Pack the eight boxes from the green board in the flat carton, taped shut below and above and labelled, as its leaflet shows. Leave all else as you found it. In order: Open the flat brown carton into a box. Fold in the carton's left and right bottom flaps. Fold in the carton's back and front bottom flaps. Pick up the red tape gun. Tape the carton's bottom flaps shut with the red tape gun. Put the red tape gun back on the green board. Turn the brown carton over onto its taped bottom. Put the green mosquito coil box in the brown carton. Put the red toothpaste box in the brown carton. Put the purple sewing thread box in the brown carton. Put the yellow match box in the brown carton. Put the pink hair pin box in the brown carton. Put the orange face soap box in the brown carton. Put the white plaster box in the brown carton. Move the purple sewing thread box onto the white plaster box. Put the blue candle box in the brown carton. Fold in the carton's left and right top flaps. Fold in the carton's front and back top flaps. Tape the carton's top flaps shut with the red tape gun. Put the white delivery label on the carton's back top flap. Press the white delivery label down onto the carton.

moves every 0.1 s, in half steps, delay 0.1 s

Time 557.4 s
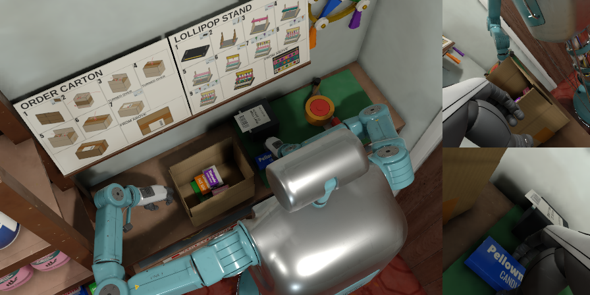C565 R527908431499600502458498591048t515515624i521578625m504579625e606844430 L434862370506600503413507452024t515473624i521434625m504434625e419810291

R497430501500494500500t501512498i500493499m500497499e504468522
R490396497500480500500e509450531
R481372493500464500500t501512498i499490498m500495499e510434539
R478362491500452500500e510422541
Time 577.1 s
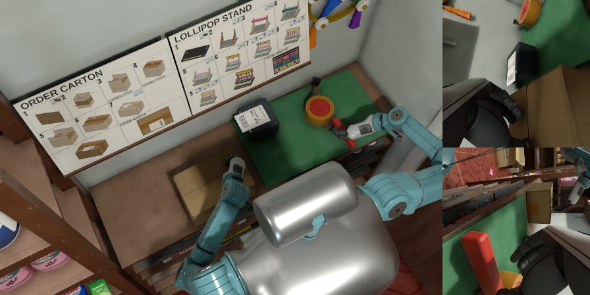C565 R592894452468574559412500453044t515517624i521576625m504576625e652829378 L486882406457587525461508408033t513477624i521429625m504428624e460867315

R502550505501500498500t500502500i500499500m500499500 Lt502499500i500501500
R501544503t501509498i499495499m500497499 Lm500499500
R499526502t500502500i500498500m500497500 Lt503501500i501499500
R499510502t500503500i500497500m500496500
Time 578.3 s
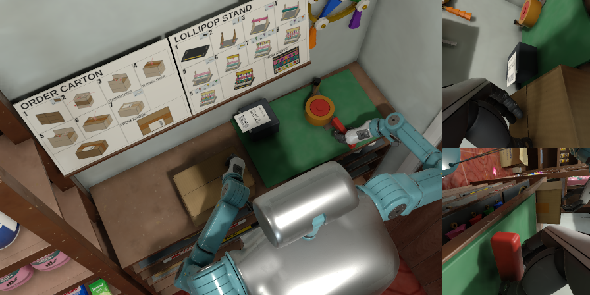C565 R593905453468574559412501452021t515528624i521564625m504563626e648837378 L486882406458587526461508408032t513476624i520430625m504428625e460867315

R499502502t500503499i500499499m500498499 Lt502503501
R499498502t501519495i499490497m500493498
R499488502t503532487i499481492m501489495
R499472502t504537483i499476490m501486494
R497452505
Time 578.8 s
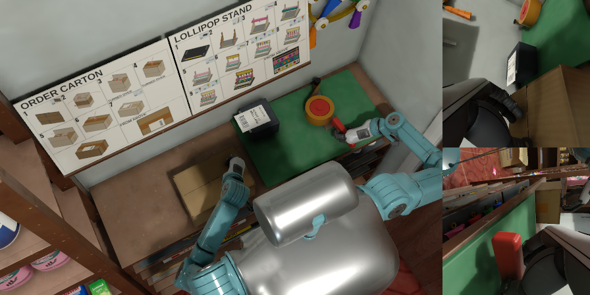C565 R593904453469574559412501452017t515531624i521562625m504562625e648837378 L486882406457587526461508408032t513475624i521430625m504427626e460867315

R496436509499500502500i498476489m500484493
R493428510e521452513
R491424513499498502500t507535484i496477490m500482491e517452515
R489418521498496504500e510456521
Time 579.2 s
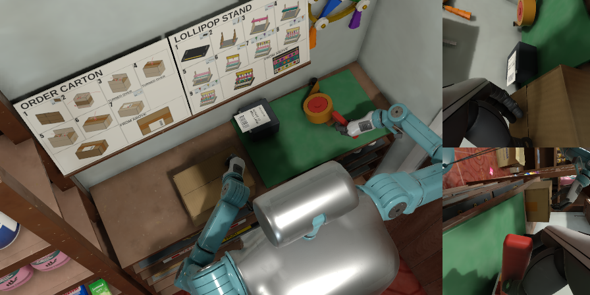C565 R592890455468575559412500452016t513532623i522561625m504564627e652829379 L486882406457587525462508408032t513476624i521430625m504427626e460867315

R487412527499496506500e506460523
R486408529498494508500e502460528
R486410524493496505500
R491416504478504496500
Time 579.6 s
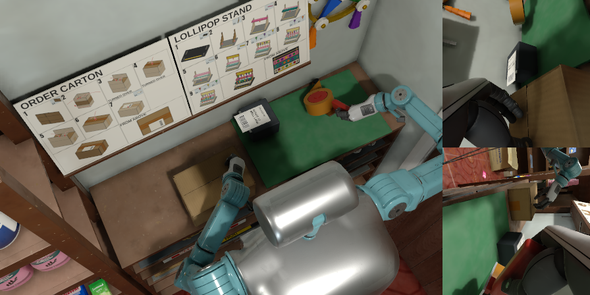C565 R589872460464575556414496449016t514531624i519561625m506563626e654819384 L486882406457587525462508408032t513476624i521430625m504427626e460867315

R490432488465508489500e501436525
R490452493467510490500e492468525
R493468505474508494500e487502522
R493476510479508494500e481524524
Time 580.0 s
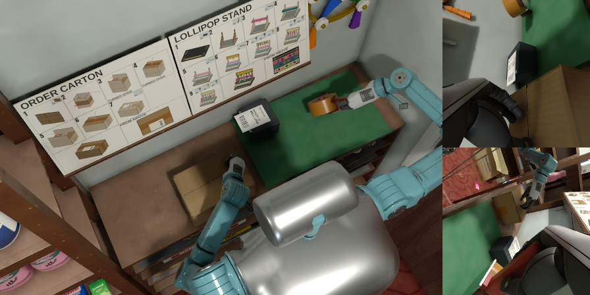C565 R588859458472588540411492456016t516531624i519561625m506562626e653808390 L486882406457587525462508408032t513475624i521430625m504427626e460867315

R491474513477508493500
R491472518470510492500
R491474527464514491500
R488480537464516491500
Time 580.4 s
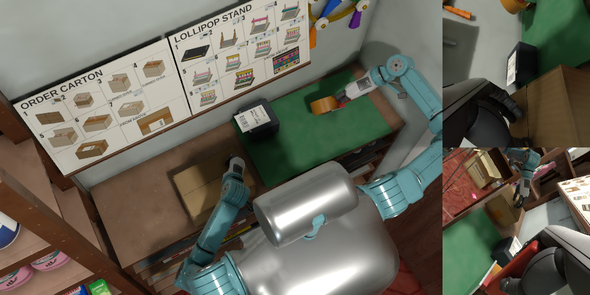C565 R587855460479594525408490462015t517531624i519562625m505561626e647815396 L486882406457587525462508408032t513475624i521430625m504427626e460867315

R488484541469516491500
R488488541475512492500
R491488536482508496500t502536483i501476489m499486493
R492472525490504497500
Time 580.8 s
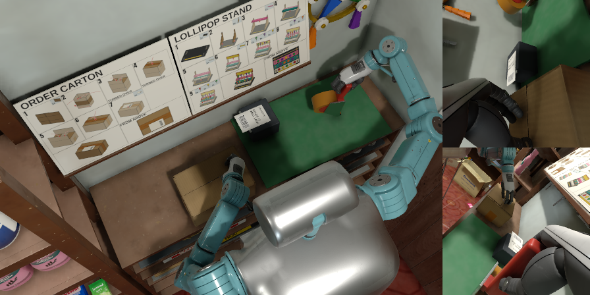C565 R585853467488599502404489476015t518531624i519562625m505561625e633819409 L486882406457587525462508408032t513475624i521430625m504427626e460867315

R495458515494502499500
R496466507t501536483i494479491
R498486504500500500500
hold
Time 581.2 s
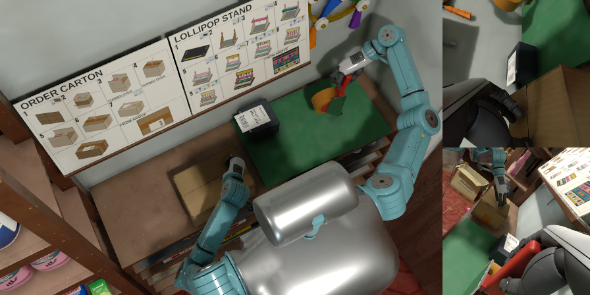C565 R584847470489599497403488477016t517531624i523561625m503562626e627817414 L486882406457587525461508408032t513475624i521430625m504427626e460867315

Ri499476489
hold
hold
hold
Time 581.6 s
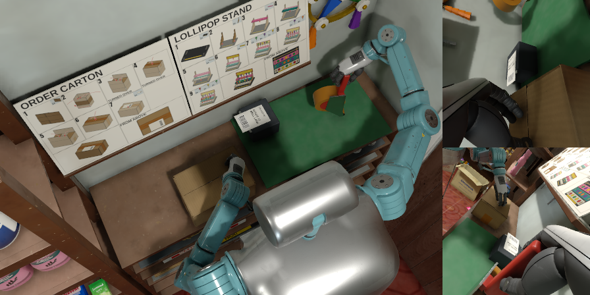C565 R584847470489599498403489477015t517531624i517562625m503561625e627817414 L486882406457587525462508408032t513476624i521430625m504427626e460867315

R498498504
Rt501535483i502475488
hold
hold
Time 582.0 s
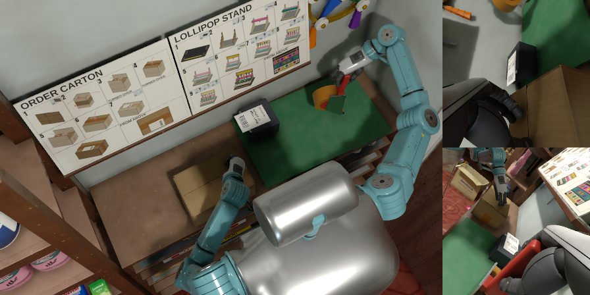C565 R584847470489599498403489477015t517531624i520562625m503561625e627817414 L486882406457587525462508408032t513476624i521430624m504427626e460867315

R469472469498490504500t501537483i494481492e511494496
R439444438494480508500t504538482i493484493
R426432425493478510500
R426434425492478512500t508536484i497480491m502483492
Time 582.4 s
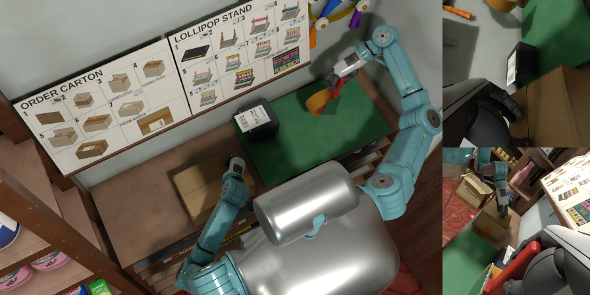C565 R578841464487599495405486471016t511531624i523560625m503563626e628816413 L486882406457587525462508408032t513476624i521430624m504427626e460867315

R425436427492476512500
R423436430492476512500
R417436434492484512500
R410438439492490512500e466498519
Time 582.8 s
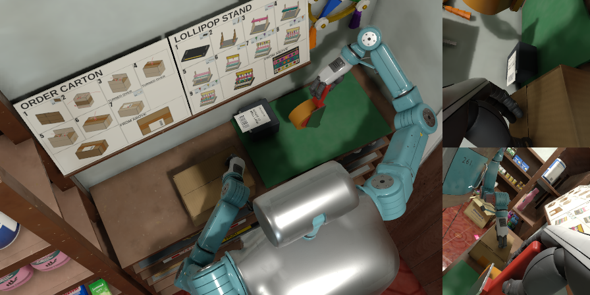C565 R560826446481597487414477455016t512531624i522561625m505562626e625817415 L486882406457587525461508408032t513476624i521430625m504427626e460867315

R406442446495494511500t508536483i498478490
R402444451496498512500
R401444452496500512500
R401444452495500511500i504477490m500487493
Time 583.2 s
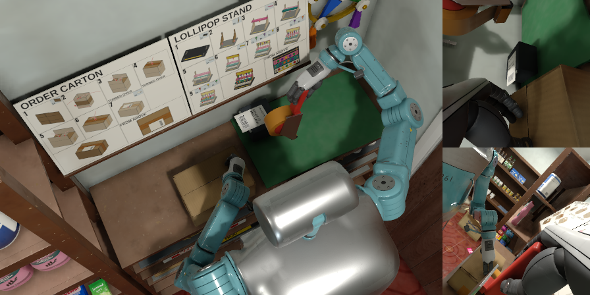C565 R540814434475595483417470453015t516530624i516561624m504559625e616816419 L486882406457587525461508408032t513476624i521430625m504427626e460867315

R402448451495500511500
R400452450496498513500
R397456451496498512500t501537482m500489494
R395462450495500511500e427486512
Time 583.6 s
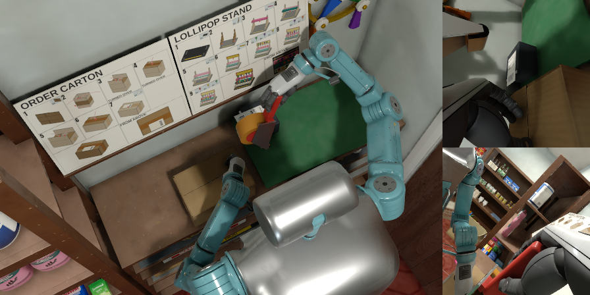C565 R519804423469593480420463453015t518530624i520562625m504559624e602815424 L486882406457587525461508408032t513476624i521430625m504427626e460867315

R394470449495500511500e425488507
R392478448495500511500e423490502
R390486447
R390496447499500502500
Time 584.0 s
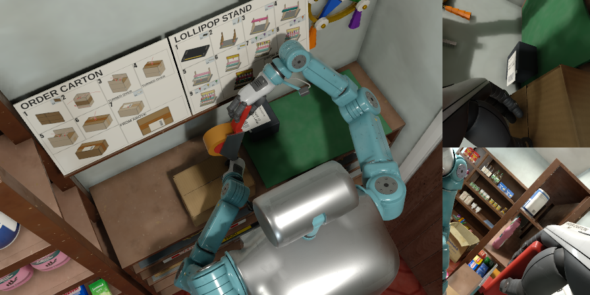C565 R496798411464590476422457454015t516530624i520562625m503560625e585812425 L486882406457587525461508408032t513476624i521430625m504427626e460867315

R389504449
R389510449498502499500
R389520449496502498500
R391532450496502498500
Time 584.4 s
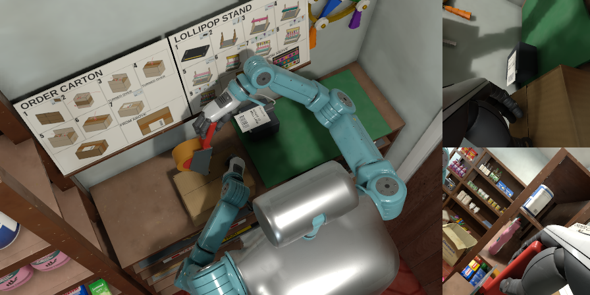C565 R476799400465591476422458455015t516530624i520562625m503560625e566809422 L486882406457587525461508408032t513476624i521430625m504427626e460867315

R396544452495500497500
R402556455494500495500t501537482e433496464
R411570458494502495500e449488472
R426578465496502496500e461490476
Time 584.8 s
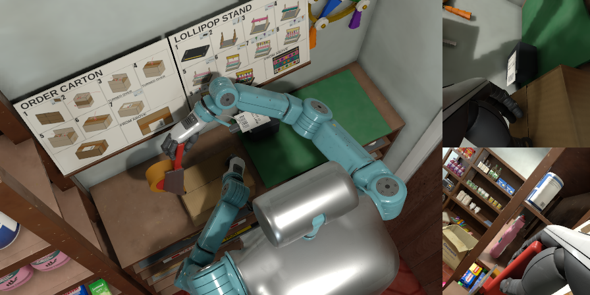C565 R452809387470591472420460456015t515530624i520562625m503560625e549808415 L486882406457587525461508408032t513475624i521429625m504427626e460867315

R453582478497502496500e480502486
R476586490e496508498
R492588498500500500500e511510505
R501582503500500500500e510510507
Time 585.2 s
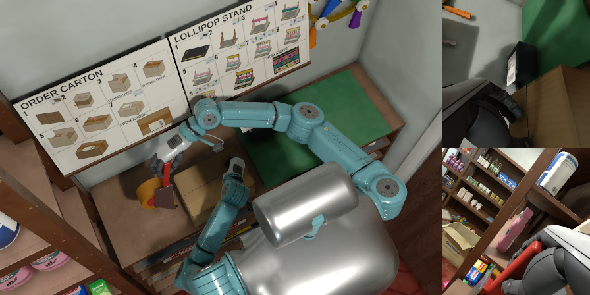C565 R443825382473592471418462457016t513531624i520561625m503561625e544807411 L486882406457587526461508408032t513475624i521429625m504427626e460867315

R503552504e508506506
hold
hold
hold
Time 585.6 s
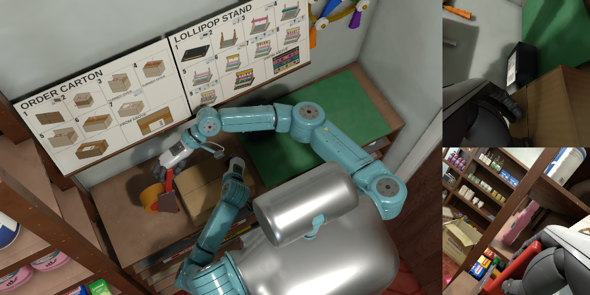C565 R443836382473592471418462457016t513531624i520561625m503561625e545808412 L486882406457587525461508408032t513475624i521429625m504427626e460867315

R515510505509498487500e498470504
R528520512517496471500e493446501
R521516511521496463500e471442486
R509508504520496465500e454452470
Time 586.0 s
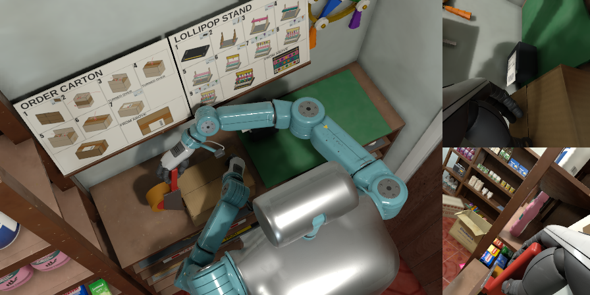C565 R446839384483596477415474454016t513531624i520561625m503561625e545803412 L486882406457587526461508408032t513475624i521429625m504427626e460867315

R501502503514496476500
R501498503t506538482i500480491
hold
hold
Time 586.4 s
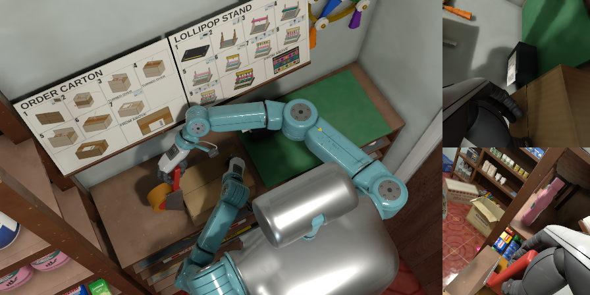C565 R448840384499599485414492450016t513530624i522560624m503561624e539797408 L486882406457587526461508408032t513475624i521429625m504427626e460867315

hold
R504492504503500495500
R510484507
R521474513500498500500
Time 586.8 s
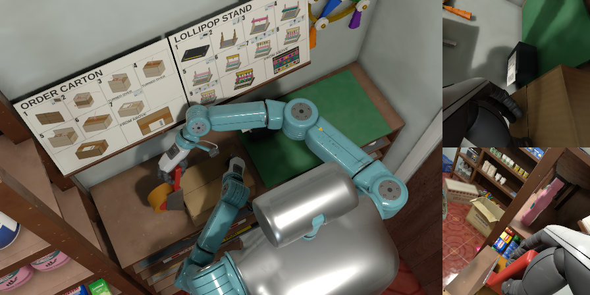C565 R448839384499599485414492450016t513530624i524560624m503562624e539796408 L486882406457587526461508408032t513475624i521429625m504427626e460867315

R533468519496498507500
R539468524495500511500
R539474524492500512500
R541480525492500512500t507538482i496480491
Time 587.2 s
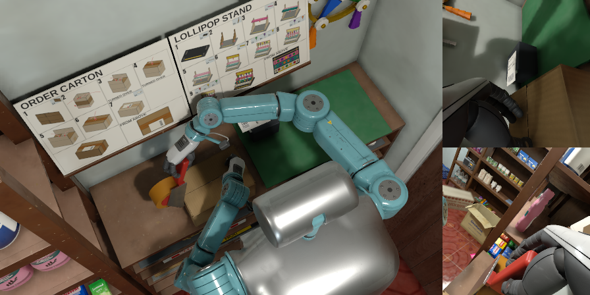C565 R453834387492598482415484450016t513530624i524560624m503562624e547796414 L486882406457587526461508408032t513475624i521429625m504427626e460867315

R543484526493500510500e559508530
R549490527495500511500e560510528
R555494530495498511500t507537482i500477491m502486495e563518525
R557502533494498508500e565522522
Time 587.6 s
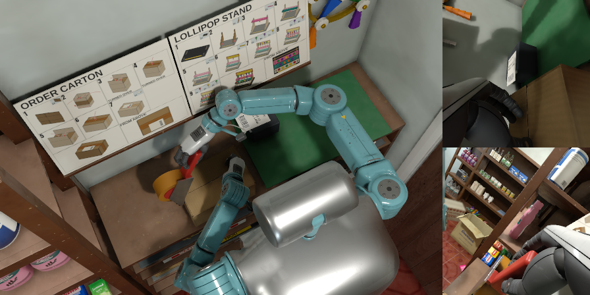C565 R462830392479595475418469452016t514531624i519562624m502562624e560800421 L486882406457587526461508408032t513475624i521429625m504427626e460867315

R559508534495500506500
R559510534496500504500
R559512534497498501500i502475489 L497510496497502501500
R546512528500498500500 L496502485497512501500t502504501i500498501
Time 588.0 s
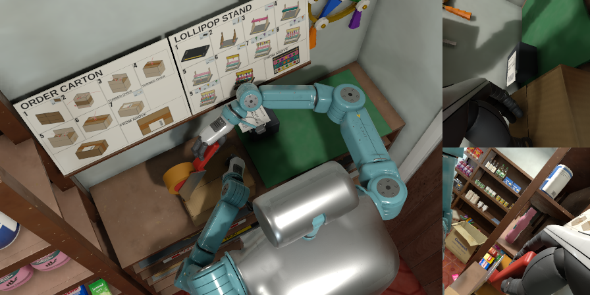C565 R474830398471591471421460454016t515531624i518562625m504562625e574806425 L486882406457587526461508408032t513475624i521429625m504427626e460867315

R535510520 L497492470498524504500t502506501i500497501m500498500
R529508514 L499492453502536505500t502506500i500497500
R530508513501500494500 L504494444506546505500i500498500m500498500
R529508514 L505498442508550506500
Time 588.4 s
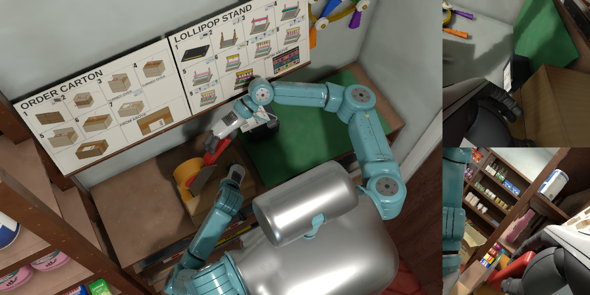C565 R481831403470590470422458454016t515531624i521562625m504562625e582809426 L486881399461585534443507418040t515481624i521425625m504426626e453866310

R528510516502500496500e521496502 L505502446507546508500
R528510516e521494502 L502512461504534504500
R532510516e527498500 L502522479502520501500
R550510525499500497500e541504498 L499516493
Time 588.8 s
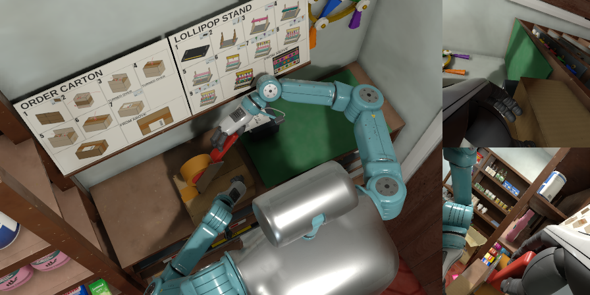C565 R487831406469590470422458454016t515531624i521562625m504562625e588809426 L487882390469582549422508438042t514482624i521425625m504425626e439860298

R567512536498500499500e558508496 L498514499
R577514543500500500500e564510492 Lt503501501
R577514543500498500500e559512489
R575514542498498499500e560504488 L497512501497500501500t504500501i502500500
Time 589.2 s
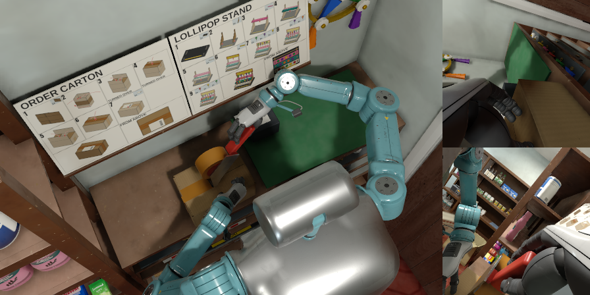C565 R500832413466589468423454455016t515531624i521562625m504562625e599812425 L487882389470581550421508440042t512482624i520425625m504425626e438859297

R575514542497500501500 Lt505500501
R577512543 Lt505501501
R572512539500500500500 Lt505501500
R546510525 Lt506501500
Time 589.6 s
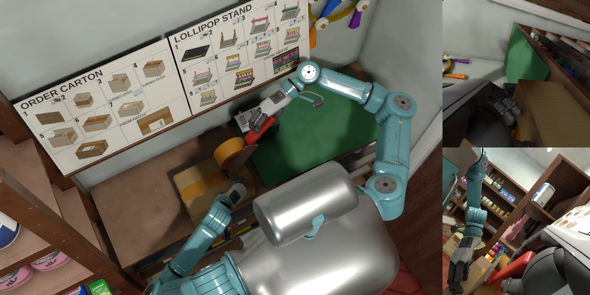C565 R514833421463587466425451456016t515531624i521562625m504562625e611813422 L487882389470581550420507440041t513481624i521424625m504425626e438859297

R517508511
hold
Lt507500501
Lt507501501
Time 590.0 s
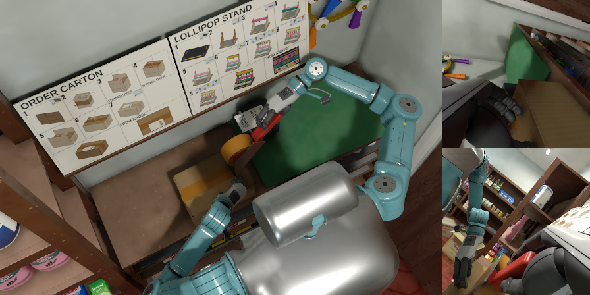C565 R519833424462586465426450456016t515531624i521562625m504562625e615814420 L487882389470581550420508440042t513482624i521424625m504425626e438859297

L483504498496500496500t507503501i501498501m500498500
L459490493494506490500t508504501
L432482488489512486500
L417486487487518478500t504505500i499500499
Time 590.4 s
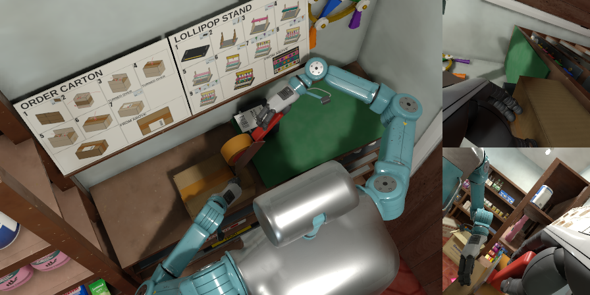C565 R519833424462586465426450456016t515531624i521562625m504562625e615814420 L482881388475584548419509443045t519483625i522423626m504423626e433855296

L411492489487520473500t496501499
L412494492487520473500t494499499
L414496493486518475500e465442485
L416502494486518475500e491480491
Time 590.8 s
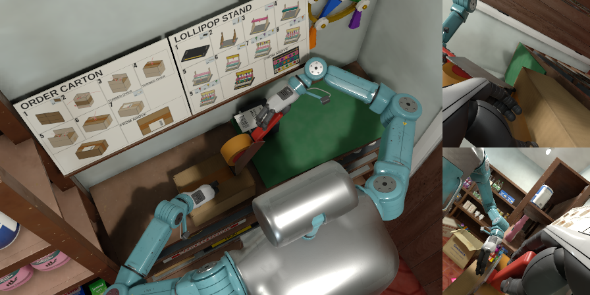C565 R519833424462586465426450456016t515531624i521562625m504562625e615814420 L464879385497591542414518453046t517484624i521423625m504423626e417835291

L428512493486520475500
L460526495493514483500
R505506503 L493538501497506492500
R524506510 L506530501
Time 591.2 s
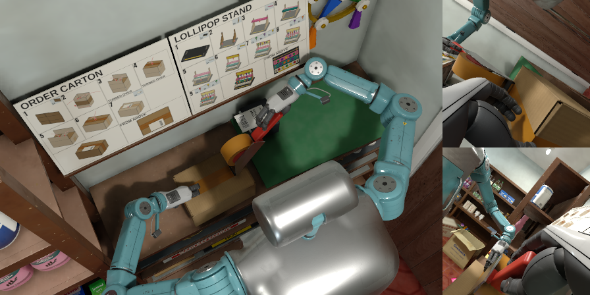C565 R519833424462586465426450456016t515531624i521562625m504562625e615814420 L453883384514593535412528461046t515484624i521423625m504423626e416834291

R544506520
R544506520
R530506515499500497500 Li501500501
R507502504490504511500 Li501499501
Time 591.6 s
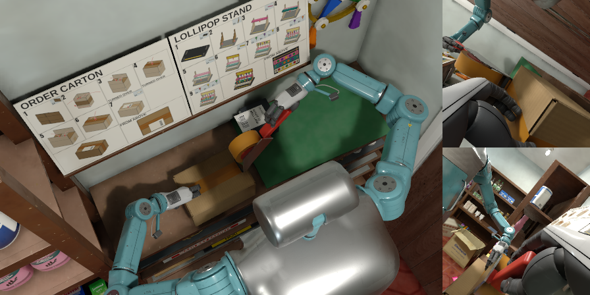C565 R527833427462586465426450456016t515531624i521562625m504562625e619813419 L453885384515592535413529461046t515484624i520424624m504423626e417836291

R488496496483506525500
R489494499479506532500i498477490 Li501499501
R498494508480506530500
R513492515e504530488 Li501498501
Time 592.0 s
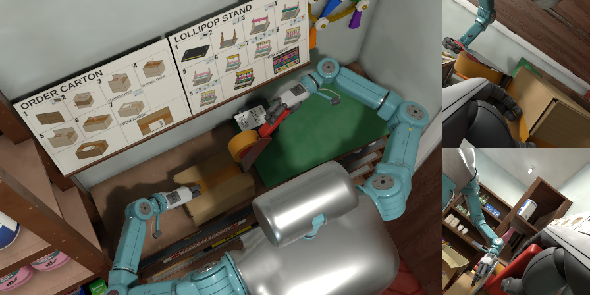C565 R525832427446573457435432466015t516532623i516563625m504562626e621819417 L453884384516592535413530461046t515484624i521424625m504423626e417836291

R521494520t502534483i505473488m501487493e501518494
R520510519499500497500e499510497
R510524512500500496500t499533484
R500532504501500498500
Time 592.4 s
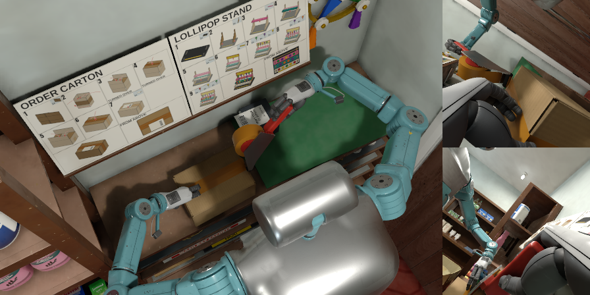C565 R528833430444570456436430469014t520533623i517564625m504560625e621823415 L453884384516592535413530461046t515484624i521424625m504423626e417836291

R494528499498500504500t498533484i503472487m501488494
R496518500493502514500 Li501497501
R493516496487502521500t496533484e491544482
R492514494490502515500i500474488e490540484
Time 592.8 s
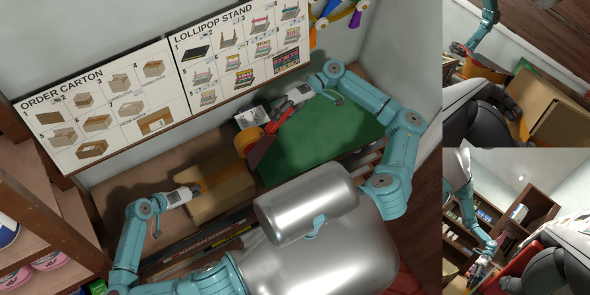C565 R529837431441567455439426471015t519532623i520563625m504560625e620825414 L453884384515592535413529461045t515484624i521424625m504423626e417836291

Ri499476490e493522492
R495498497496500507500t500538483i498479491 Li501496500
Rt501538483i496481492
hold
